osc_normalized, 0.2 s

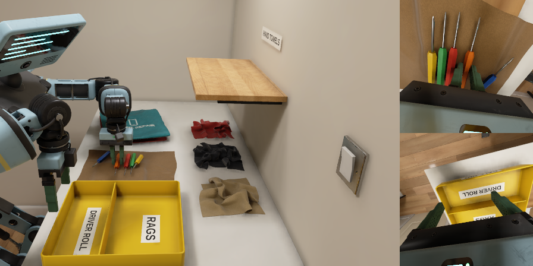R 393 -420 161, 0 0 -100, 0 100 0, 110. L 484 -6 27, 0 1 -100, -100 0 0, 17. Base. Camera 627 -1196 661, 12 91 -40, 99 -10 5

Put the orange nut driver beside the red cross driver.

[0.000, 0.000, 0.000, 0.000, 0.000, 0.000, -1.00, 0.000, 0.000, 0.000, 0.000, 0.000, 0.000, 0.42, 0.000, 0.000, 0.000]
